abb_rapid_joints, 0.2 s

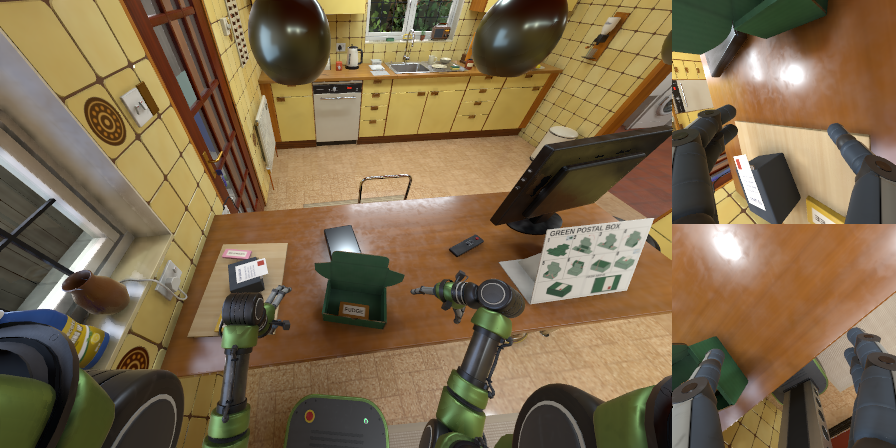R joints 27 -6 126 46 -103 108, 433 -300 125, 17 0 -99, -49 -87 -9, 126, tips 0 -75 145, 12 74 146, -12 74 147. L joints 4 -22 135 2 -111 -17, 403 207 101, 65 -18 -73, -72 17 -68, 99, tips 0 57 146, 12 -59 147, -12 -58 147. Torso joints 665. Base. Camera 111 5 840, 68 4 -74, 6 -100 0
T_ROB_R: MoveAbsJ [26.8,-6.1,126.2,45.9,-102.9,107.8], vmax, fine, tool0;
T_ROB_R: g_MoveTo 126.1;
T_ROB_R: Set_thumb [0.0,-75.1,145.2];
T_ROB_R: Set_index [11.5,74.1,146.3];
T_ROB_R: Set_middle [-11.5,73.8,146.7];
T_ROB_L: MoveAbsJ [4.0,-21.5,134.5,2.3,-110.8,-17.5], vmax, fine, tool0;
T_ROB_L: g_MoveTo 98.5;
T_ROB_L: Set_thumb [0.0,57.1,146.0];
T_ROB_L: Set_index [11.5,-58.6,147.3];
T_ROB_L: Set_middle [-11.5,-58.5,147.2];
Set_torso [664.6];
Set_base [0.0,0.0,0.0];

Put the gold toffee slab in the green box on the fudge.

T_ROB_R: Set_thumb [0.0,-75.1,145.3];
T_ROB_R: Set_index [11.5,74.5,146.1];
T_ROB_R: Set_middle [-11.5,74.5,146.3];
T_ROB_L: MoveAbsJ [9.7,-19.4,134.1,-11.9,-110.4,-44.4], vmax, fine, tool0;
T_ROB_L: g_MoveTo 93.0;
T_ROB_L: Set_thumb [0.0,53.6,145.5];
T_ROB_L: Set_index [11.5,-56.2,146.8];
T_ROB_L: Set_middle [-11.5,-56.1,146.7];
Set_base [0.0,0.1,0.0];
